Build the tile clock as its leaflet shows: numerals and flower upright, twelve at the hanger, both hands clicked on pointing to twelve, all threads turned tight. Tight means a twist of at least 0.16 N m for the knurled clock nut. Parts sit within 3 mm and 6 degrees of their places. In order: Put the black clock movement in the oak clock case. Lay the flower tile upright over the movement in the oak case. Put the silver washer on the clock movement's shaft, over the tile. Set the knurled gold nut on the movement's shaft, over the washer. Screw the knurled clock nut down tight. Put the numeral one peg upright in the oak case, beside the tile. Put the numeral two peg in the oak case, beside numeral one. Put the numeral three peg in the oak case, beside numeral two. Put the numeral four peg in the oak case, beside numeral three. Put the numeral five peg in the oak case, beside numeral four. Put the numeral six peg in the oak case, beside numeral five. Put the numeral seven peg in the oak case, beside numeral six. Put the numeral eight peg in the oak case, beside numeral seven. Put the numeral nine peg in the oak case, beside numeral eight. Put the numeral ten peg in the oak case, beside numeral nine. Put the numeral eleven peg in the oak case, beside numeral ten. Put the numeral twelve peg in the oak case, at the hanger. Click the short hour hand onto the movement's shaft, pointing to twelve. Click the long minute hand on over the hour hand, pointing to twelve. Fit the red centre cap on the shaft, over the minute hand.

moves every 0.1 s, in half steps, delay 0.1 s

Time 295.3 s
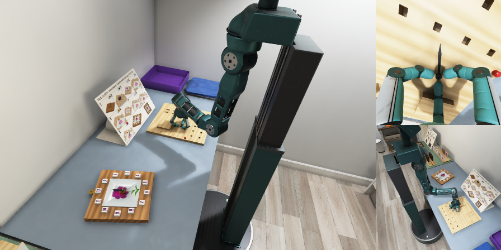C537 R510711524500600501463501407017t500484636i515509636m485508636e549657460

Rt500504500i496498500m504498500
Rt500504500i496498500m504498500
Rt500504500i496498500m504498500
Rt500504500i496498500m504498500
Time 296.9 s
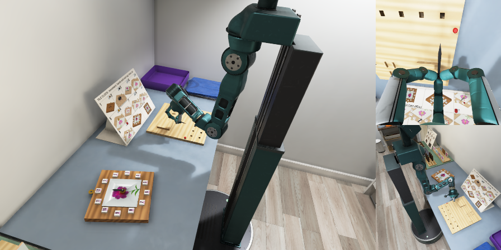C537 R498688506477596519428496431007t500489636i511506636m490506636e555658454

R468504433497544559500
R463504432483542557500t500508495i489493491m511494492
R461504426470542554500t500508494i488493490m512493491
R460502422460540547500
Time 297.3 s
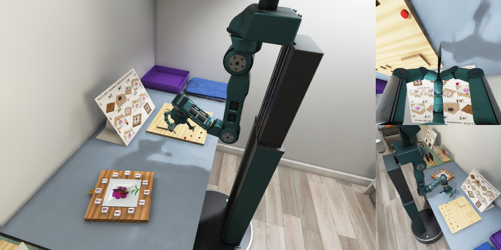C537 R490688491447580528418460458007t500489636i511506636m490506636e567657450

R460502420451538540500t500509493i487492489m513493489
R460502420444538533500
R460502420439538526500t500510493i485492488m514492488
R460502418435536516500
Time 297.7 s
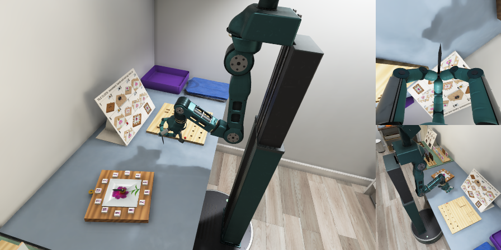C537 R481688474432571519428431503007t500489636i511506636m490506636e567657451

R460500418433536508500
R460500418433538498500
R460500418436540490500
R460500418441540477500
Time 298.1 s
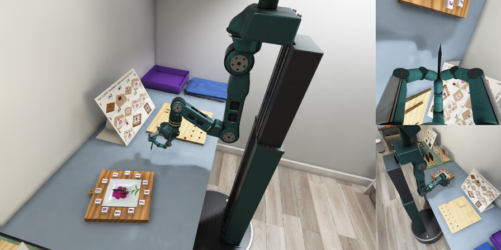C537 R472688456433574504439442554007t500489636i511506636m490506636e560657453

R462500418447540466500
R462498422458542457500
R463498426468544450500
R465498428479544444500
